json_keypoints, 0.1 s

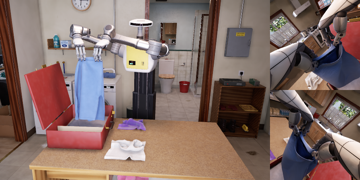R 699 -201 542, 3 10 -99, 78 62 9, 0, tips 19 52 132, 27 65 137, 7 64 138, -12 53 131. L 671 -91 537, 8 -5 -100, -100 3 -8, 0, tips 19 -53 130, 27 -65 136, 7 -63 136, -11 -57 132. Base. Camera 1972 680 729, -90 -34 -27, -36 93 1
{"right": {"points": [694.3, -212.6, 661.4, 690.7, -206.8, 541.1, 706.3, -194.4, 542.9], "thumb": [18.9, 51.6, 132.0], "index": [27.1, 65.3, 137.3], "middle": [7.0, 63.6, 138.0], "ring": [-11.7, 53.2, 131.0]}, "left": {"points": [661.2, -84.6, 656.7, 661.2, -90.6, 536.4, 681.1, -91.2, 538.1], "thumb": [19.3, -53.0, 130.0], "index": [27.0, -64.9, 136.2], "middle": [7.2, -63.4, 135.6], "ring": [-11.1, -56.8, 131.7]}, "base": [0.0, 0.0, 0.000]}

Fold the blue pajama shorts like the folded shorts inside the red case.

{"right": {"points": [698.5, -213.5, 688.6, 700.6, -203.2, 568.7, 716.0, -190.9, 571.7], "thumb": [22.8, 85.2, 111.0], "index": [20.4, 35.1, 123.4], "middle": [5.7, 45.0, 128.4], "ring": [-11.7, 53.1, 131.0]}, "left": {"points": [663.5, -78.9, 683.6, 670.4, -85.6, 563.6, 690.2, -86.2, 566.4], "thumb": [22.3, -80.7, 113.7], "index": [20.9, -38.6, 124.3], "middle": [6.1, -49.7, 128.7], "ring": [-11.1, -56.4, 131.5]}, "base": [0.1, -0.1, 0.000]}
